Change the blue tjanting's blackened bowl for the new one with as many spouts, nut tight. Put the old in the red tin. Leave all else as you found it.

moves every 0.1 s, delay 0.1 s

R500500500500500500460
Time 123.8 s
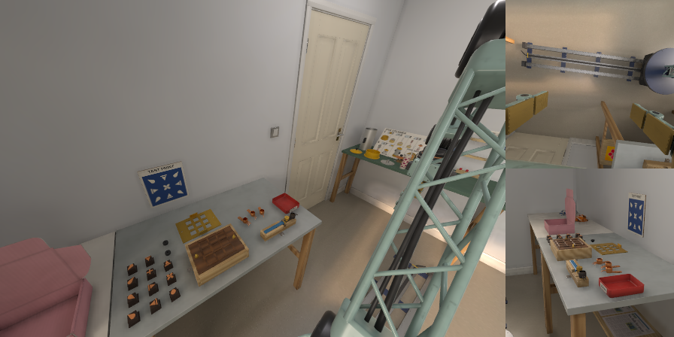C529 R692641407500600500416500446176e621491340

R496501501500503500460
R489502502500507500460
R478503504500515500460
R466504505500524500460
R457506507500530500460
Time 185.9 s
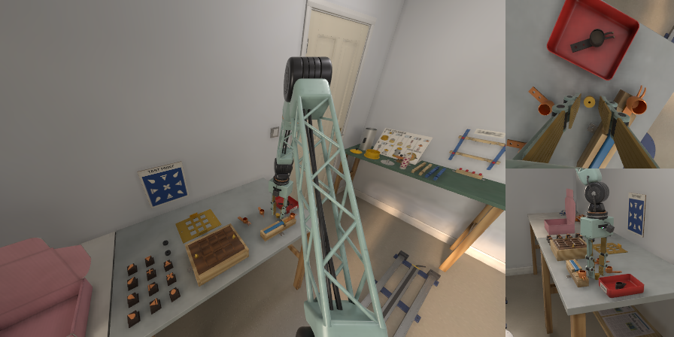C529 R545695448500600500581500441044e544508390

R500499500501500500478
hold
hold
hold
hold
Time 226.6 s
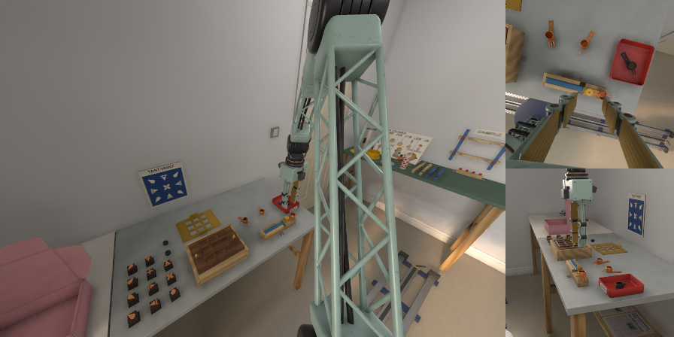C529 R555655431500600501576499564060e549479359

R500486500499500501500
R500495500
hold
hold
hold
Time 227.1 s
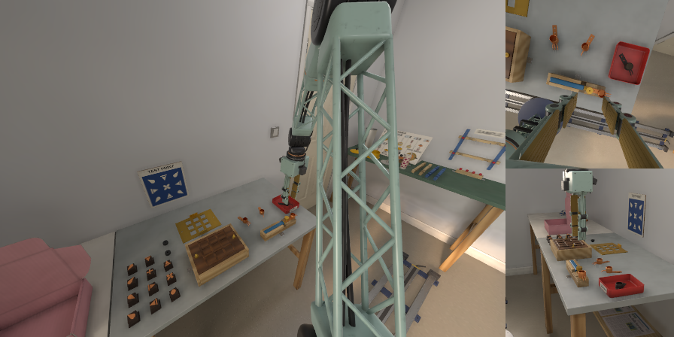C529 R555650431499600500576501564060e550476354

hold
hold
hold
hold
hold
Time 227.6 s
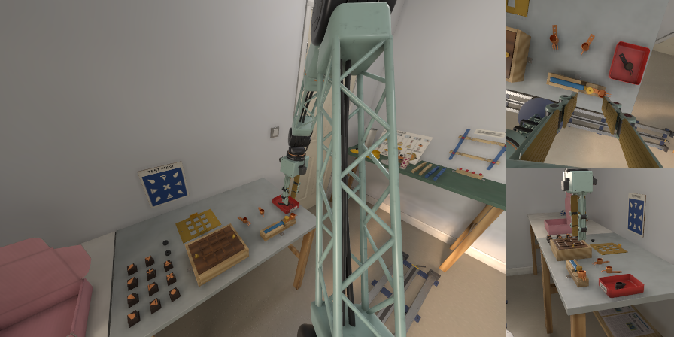C529 R555650431499600500576501564060e549476354

hold
hold
hold
hold
hold
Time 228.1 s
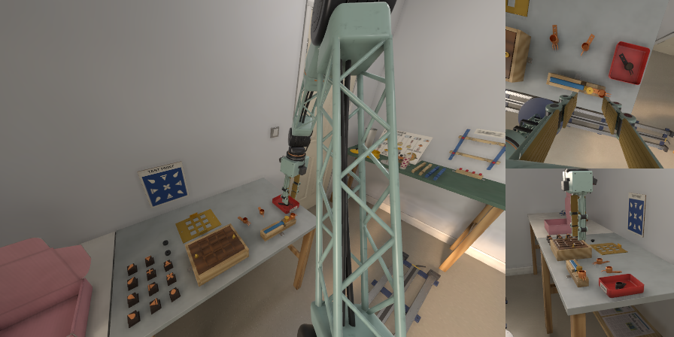C529 R555650431499600500576501564060e549476354

done
